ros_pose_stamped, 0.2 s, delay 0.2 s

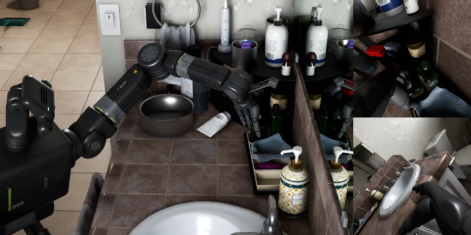R 458 -107 56, 10 98 -16, 98 -12 -13, 96, tips 15 -12 123, 21 106 124, 4 106 125, -13 107 122, -28 104 102. L 431 661 62, 29 10 -95, 66 -74 12, 50, tips 14 -14 125, 21 -79 126, 4 -79 125, -13 -80 122, -28 -82 109. Camera 1418 -524 1002, -66 56 -51, 66 75 -3
right_pose: {position: {x: 0.4585, y: -0.1073, z: 0.0562}, orientation: {x: -0.597, y: -0.471, z: -0.453, w: 0.465}}
right_gripper: {position: 0.0960}
right_thumb: {thumb_x: 0.0150, thumb_y: -0.0120, thumb_z: 0.1231}
right_index: {index_x: 0.0211, index_y: 0.1056, index_z: 0.1242}
right_middle: {middle_x: 0.0040, middle_y: 0.1063, middle_z: 0.1253}
right_ring: {ring_x: -0.0125, ring_y: 0.1067, ring_z: 0.1216}
right_little: {little_x: -0.0281, little_y: 0.1044, little_z: 0.1022}
left_pose: {position: {x: 0.4309, y: 0.6605, z: 0.0622}, orientation: {x: 0.921, y: 0.358, z: 0.154, w: 0.007}}
left_gripper: {position: 0.0503}
left_thumb: {thumb_x: 0.0145, thumb_y: -0.0138, thumb_z: 0.1247}
left_index: {index_x: 0.0212, index_y: -0.0794, index_z: 0.1257}
left_middle: {middle_x: 0.0038, middle_y: -0.0788, middle_z: 0.1250}
left_ring: {ring_x: -0.0127, ring_y: -0.0796, ring_z: 0.1217}
left_little: {little_x: -0.0277, little_y: -0.0822, little_z: 0.1094}

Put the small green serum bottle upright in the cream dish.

right_pose: {position: {x: 0.4586, y: -0.1074, z: 0.0561}, orientation: {x: -0.597, y: -0.471, z: -0.453, w: 0.466}}
left_pose: {position: {x: 0.4138, y: 0.6360, z: 0.0988}, orientation: {x: 0.921, y: 0.358, z: 0.154, w: 0.007}}
left_thumb: {thumb_x: 0.0145, thumb_y: -0.0139, thumb_z: 0.1247}
left_index: {index_x: 0.0212, index_y: -0.0794, index_z: 0.1256}
left_middle: {middle_x: 0.0039, middle_y: -0.0784, middle_z: 0.1249}
left_ring: {ring_x: -0.0127, ring_y: -0.0798, ring_z: 0.1217}
left_little: {little_x: -0.0276, little_y: -0.0815, little_z: 0.1091}
